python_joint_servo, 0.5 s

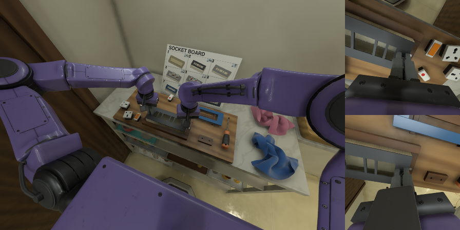R joints 136 -14 45 91 -12 -59 54, 423 79 83, 0 0 -100, 39 -92 0, 8. L joints 138 62 36 122 78 85 -146, 424 277 84, 0 0 -100, -19 98 0, 8. Torso joints 740. Base. Head 22 55. Camera 116 27 585, 53 21 -82, 37 -93 0
right.servo_j([2.380, -0.241, 0.783, 1.596, -0.208, -1.038, 0.941])
right.gripper.move(0.008)
left.servo_j([2.407, 1.085, 0.631, 2.133, 1.364, 1.487, -2.548])
left.gripper.move(0.008)
torso.move(0.740)
base.move(0.000, 0.000, 0.000)
head.move(0.383, 0.960)

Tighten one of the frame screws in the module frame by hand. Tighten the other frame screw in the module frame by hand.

right.servo_j([2.270, -0.147, 0.885, 1.592, -0.400, -1.125, 0.581])
right.gripper.move(0.023)
left.servo_j([2.384, 1.099, 0.653, 2.136, 1.345, 1.498, -2.030])
left.gripper.move(0.023)
